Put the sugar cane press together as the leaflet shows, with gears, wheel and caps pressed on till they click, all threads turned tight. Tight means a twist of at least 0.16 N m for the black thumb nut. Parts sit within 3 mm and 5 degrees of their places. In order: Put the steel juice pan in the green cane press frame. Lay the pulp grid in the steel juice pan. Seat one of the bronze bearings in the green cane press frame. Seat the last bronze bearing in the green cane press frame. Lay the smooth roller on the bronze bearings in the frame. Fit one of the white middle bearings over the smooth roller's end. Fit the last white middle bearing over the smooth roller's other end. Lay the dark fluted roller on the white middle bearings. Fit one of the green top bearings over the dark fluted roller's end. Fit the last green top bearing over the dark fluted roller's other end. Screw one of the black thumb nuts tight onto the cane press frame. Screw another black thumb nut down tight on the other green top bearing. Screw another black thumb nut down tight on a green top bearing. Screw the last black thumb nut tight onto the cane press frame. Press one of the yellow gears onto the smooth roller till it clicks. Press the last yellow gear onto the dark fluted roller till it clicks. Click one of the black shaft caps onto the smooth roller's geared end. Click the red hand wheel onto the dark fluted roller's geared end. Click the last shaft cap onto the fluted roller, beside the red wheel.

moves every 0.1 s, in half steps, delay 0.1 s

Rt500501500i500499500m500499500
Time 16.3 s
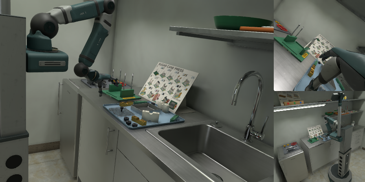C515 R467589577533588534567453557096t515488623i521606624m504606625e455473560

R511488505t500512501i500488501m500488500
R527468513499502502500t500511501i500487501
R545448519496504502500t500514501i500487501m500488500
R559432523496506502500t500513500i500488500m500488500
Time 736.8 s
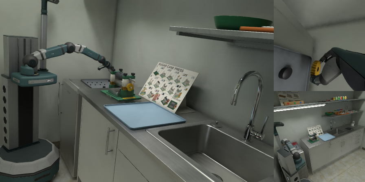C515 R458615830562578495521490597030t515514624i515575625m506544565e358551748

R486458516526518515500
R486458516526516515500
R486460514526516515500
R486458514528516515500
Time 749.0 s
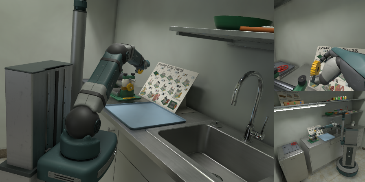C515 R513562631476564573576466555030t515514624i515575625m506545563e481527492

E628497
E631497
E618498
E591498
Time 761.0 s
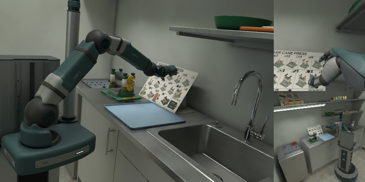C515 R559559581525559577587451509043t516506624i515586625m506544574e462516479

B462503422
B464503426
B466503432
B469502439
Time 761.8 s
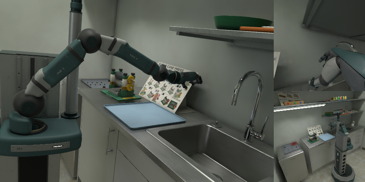C515 R582559539553559561584451476043t516506624i515586625m506544574e453516481

R500500500 B489501478
R500500500 B494501486
R499500502
hold
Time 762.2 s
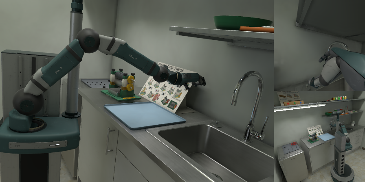C515 R584559533556559559582451471043t516506624i515586625m506544574e452516482

hold
hold
hold
B499500501
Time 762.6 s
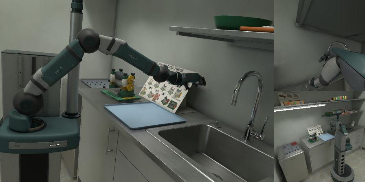C515 R584559533556559559582451471043t516506624i515586625m506544574e452516482

B493500506
B485500513
B476499522
R498500506 B467499531
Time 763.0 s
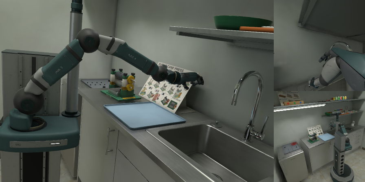C515 R582559539555559560583451472043t516506624i515586625m506544574e451516486

B459498537
B452498542
B445497546
R497498501 B440497550
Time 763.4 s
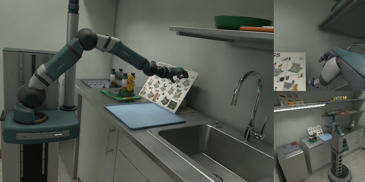C515 R568560577548559565585451482043t516506624i515586625m506544574e444516507

R497498501500500500500 B435496554
R497498501 B432496556
B429496556
B429496556
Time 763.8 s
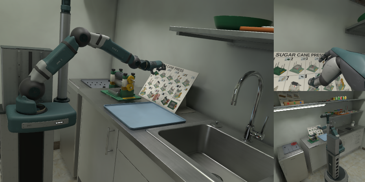C515 R540559629537559572587451496043t516506624i515586625m506544574e430516540

B428495557
B430495556
B433496551
B438496547
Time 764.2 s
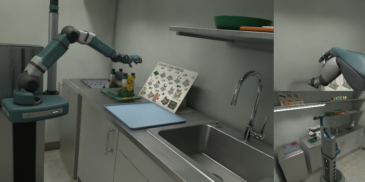C515 R501559681524559577586451511043t516506624i515586625m506544574e408516573

B442497544
B448497539
B454498535
B462498529
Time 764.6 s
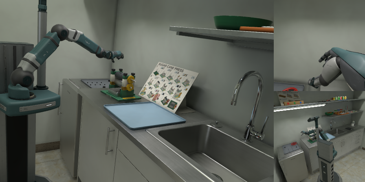C515 R464559715513559580584451522043t516506624i515586625m506544574e386516597

R503500497 B470498522
B479499515
R502500496 B488499507
hold
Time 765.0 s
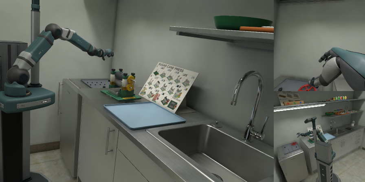C515 R446559729509559580583451527043t516506624i515586625m506544574e372516609

hold
hold
hold
hold
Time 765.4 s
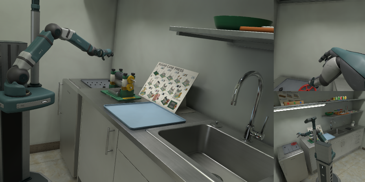C515 R446559729509559580583451527043t516506624i515586625m506544574e371516609

hold
hold
B500500500
E486504
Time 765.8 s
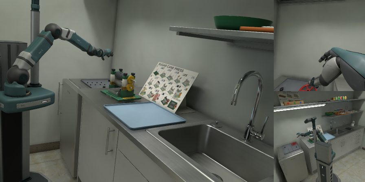C515 R446559730508559580583451527043t516506624i515586625m506544574e371516610

E460513
E432522
E418526
E428523
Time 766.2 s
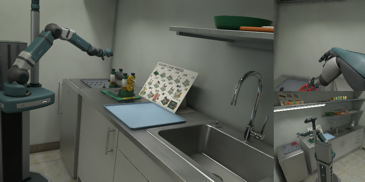C515 R446559730509559580583451527043t516506624i515586625m506544574e371516610

hold
hold
hold
hold
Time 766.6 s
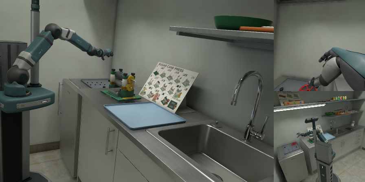C515 R446559730509559580583451527043t516506624i515586625m506544574e371516610

hold
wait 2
R499524502499500506500t500509500i500491500
R500552504494502513500t500512500i500488500
R501576510491502518500i500489500
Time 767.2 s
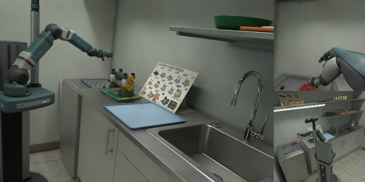C515 R445563730507560580584454527037t516510624i515582626m506544574e372516610

R500588512491502523500t499508500i500495500
R498596511490504524500t499502500i500497500
R501596510488504523500t500502500
R501596510488504523500i500496500
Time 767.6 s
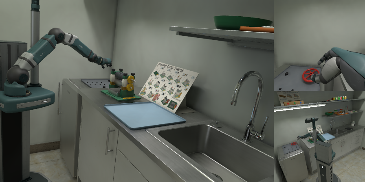C515 R445582732498566575591470528025t515519624i515574626m506544574e375522615

R499596509489504521500t501508498i501490498m500500498
R499592509489506521500t500504499i500496499m500500499
R502588508490506520500t499500500i500503500m500500501
R500576507491506518500t499497501i499506501
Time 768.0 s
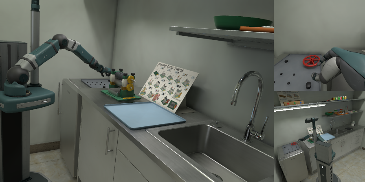C515 R445603734489571570596488527016t516524623i516567624m506544573e379531622

R500562504493504515500m500500501
R500544504494504510500
R501532503496502507500
R500518500
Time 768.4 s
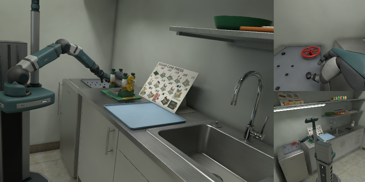C515 R444615736484573566597499524022t515521624i515572625m506544574e381538626

hold
hold
hold
hold
R497516517500498500500
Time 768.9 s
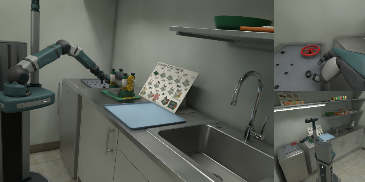C515 R444617735484573566597500524022t515521624i515572625m506544574e382540627

R492534532
R489542538499496502500
R490536531
R491528525500498500500
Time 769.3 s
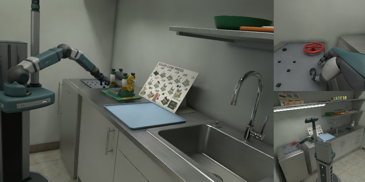C515 R443623742482574565597501526022t515521624i515572625m506544574e382546630

R494524522501498498500
R496516514
hold
R498500499500500500500
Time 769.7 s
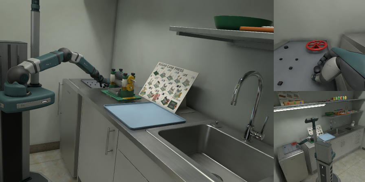C515 R442628746481573565596500528022t515521624i515572625m506544574e383553633

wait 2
Rt500507500i500494500
Rt500513500i500488500
Ri500488500
Rt500502499i500497499
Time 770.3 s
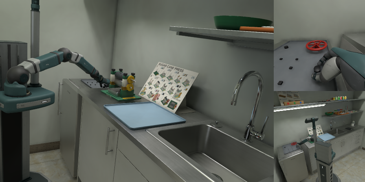C515 R441628746481573565596500528014t515526624i515568626m506543574e382553633

Rt501505498i501495498m500500498
Rt501510497i502491497m500500497
Rt501512497i501490497m500500497
Ri501490497m500500497
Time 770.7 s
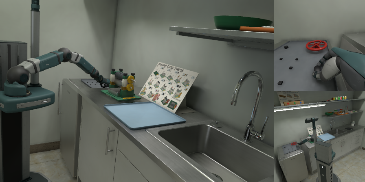C515 R441628746481573565596500528009t515529624i515564625m506544573e382553633

R500496500i501489497m500500497
R500482500m500500497
R501462498502502501500m500500497
R506444494506508506500
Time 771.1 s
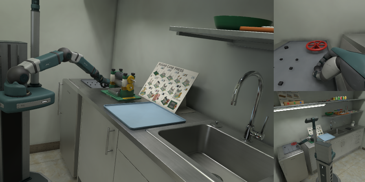C515 R442626746481573565596500528009t515530624i515564625m506544569e382552633

R514434490512514512500m500500497
R519440484516518517500
R522448480519522519500t501511497m500500497
R523452481521522520500
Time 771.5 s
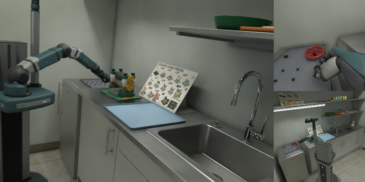C515 R444614744482567572598506519009t515530624i515564625m507544566e382545630

R523452481521522520500
R522454480521522520500m500501498
R522454480522522521500
R522452480522522521500
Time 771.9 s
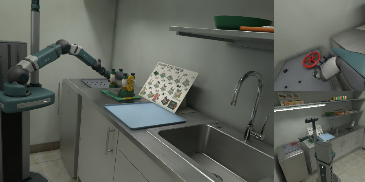C515 R449603740486552584598519505009t515530624i515564625m507544564e382539626

R523452479522522521500
R522452480522520521500
R522452480522520521500
R522452480522520521500
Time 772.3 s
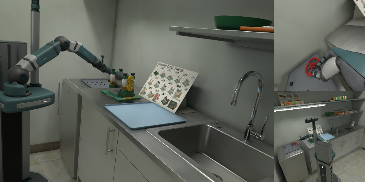C515 R454592737493535593594534494009t515530624i515564625m507545562e381533622

R522452480524520522500
R520454479524520522500
R522452480525518520500
R522450480525518520500
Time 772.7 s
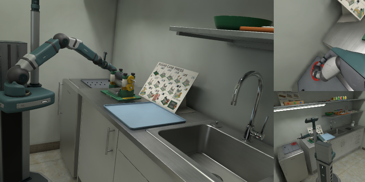C515 R459582733503518598585551488009t515530624i515564625m507545562e381529618

R519450481524518522500
R519452481524518522500
R520452479525516520500
R520452479525516520500
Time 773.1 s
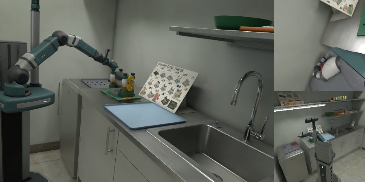C515 R463570729515501599574566488009t515530624i515564625m507545562e380525615

R520452479525516520500
R519450481527516521500
R519450481527516521500
R519450481527514521500
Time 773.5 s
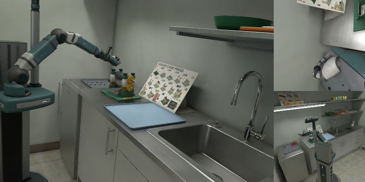C515 R468560724528486595562578494009t515530624i515564625m507545562e379522612

R519454481525514520500
R517458484522512518500
R513464487518510516500
R509472489514508511500
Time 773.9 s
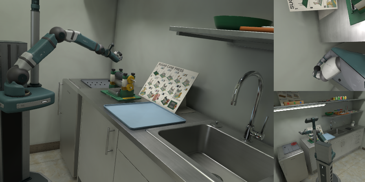C515 R472549720540474588549587503009t515530624i515564625m507545562e378520610

R507482493509506508500
R505490496507502504500
R501496498
R498500499500500500500
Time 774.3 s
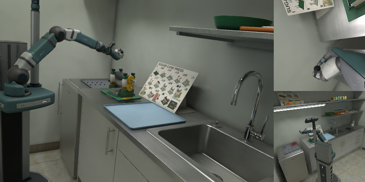C515 R474545719546470584543590509009t515530624i515564625m507545562e378519609

R498500499
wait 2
B500500498
B501500492
B502500482
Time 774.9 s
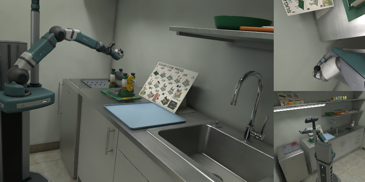C515 R474545718546470584543590509009t515530624i515564625m507545562e378519609

B504500472
R502500497 B505500462
B506500454
B507500447
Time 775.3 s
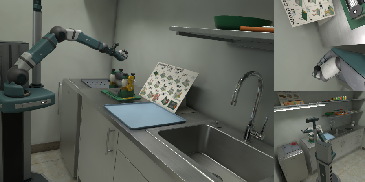C515 R486545706552470580544590505009t515530624i515564625m507545562e382519604

R501498498 B508500440
B508499434
B509499428
B510499424
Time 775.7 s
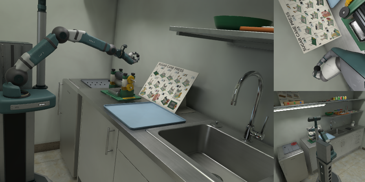C515 R510545674565470569544590497009t515530624i515564625m507545562e389519592

R500500498 B510499421
B510499419
R498500498500500500500 B511499418
B511499418
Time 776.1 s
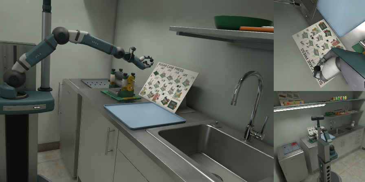C515 R531545626580470552542590487009t515530624i515564625m507545562e395519574

B510499419
B510499421
B510499425
B509499430
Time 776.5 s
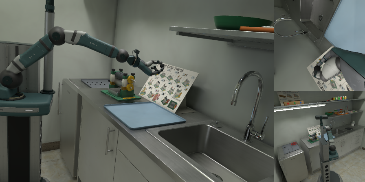C515 R541545572590470532538590477009t515530624i515564625m507545562e396519555

R500498500 B508499435
B507499442
B506499449
B506499457
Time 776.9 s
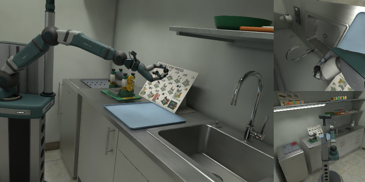C515 R539545528594470513533590470009t515530624i515564625m507545562e394519540

R499500503 B505499465
B503500476
B501500485
R500498504 B500500493
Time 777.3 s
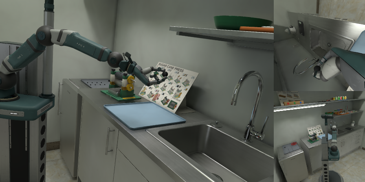C515 R535545504595470503530590467009t515530624i515564625m507545562e391519532

hold
hold
hold
B503500504
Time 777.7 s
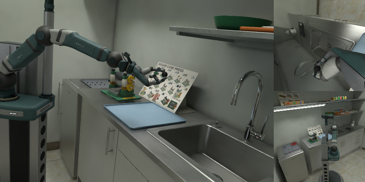C515 R534545502595470502529590467009t515530624i515564625m507545562e391519531

B508500510
B515500518
B521501526
R501500502500500500500 B526501534
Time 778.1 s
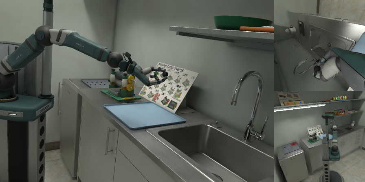C515 R536545504595470505530590468009t515530624i515564625m507545562e391519529

B532501540
B538502546
R499500498 B543502553
B547503558
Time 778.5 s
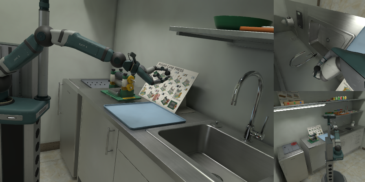C515 R540545515594470517534590472009t515530624i515564625m507545562e394519522

R499500503500500500500 B552503563
B556504567
B560504571
R500500502 B563505575
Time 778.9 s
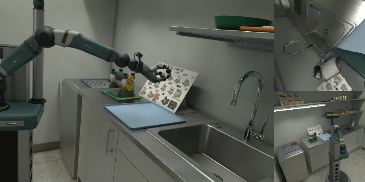C515 R544545533589470535539590479009t515530624i515564625m507545562e399519512

B565505577
Rt500511497 B568505580
B570506581
B571506584
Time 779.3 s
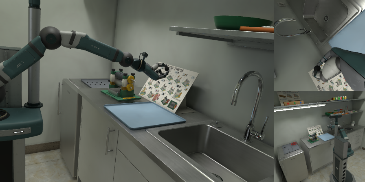C515 R544545554578470555543590489009t515530624i515564625m507545562e408519500

B572506584
B572506583
B572506584
R499500502 B570506583
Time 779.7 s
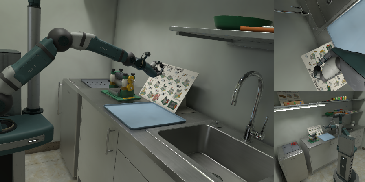C515 R539545576562470573544590500009t514530624i515564625m507545562e421519489

B569506581
B567505577
R500500500 B565505575
B561505572
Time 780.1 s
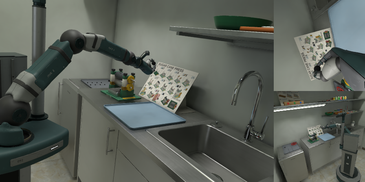C515 R530545595542470586543590511009t514530624i515564625m507545562e436519482

B558505569
B554504563
R501500499 B550504558
B546503553
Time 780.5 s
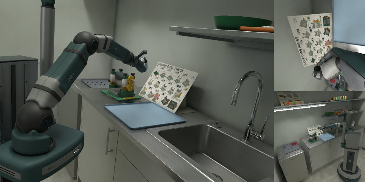C515 R517545610524470592540590519009t514530624i515564625m507545562e450519480

B542503547
R502500499 B536502540
B530502533
B524502526
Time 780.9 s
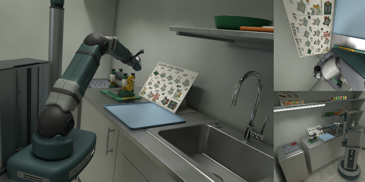C515 R508545618510470595537590525009t514530624i515564625m507545562e460519480

B519501518
R503498498 B513501511
B507501506
hold
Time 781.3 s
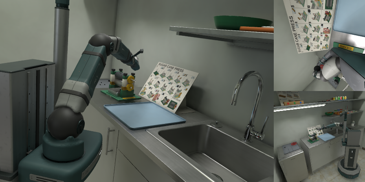C515 R505545621505470595535590526009t514530624i515564625m507545562e465519480

hold
hold
hold
hold
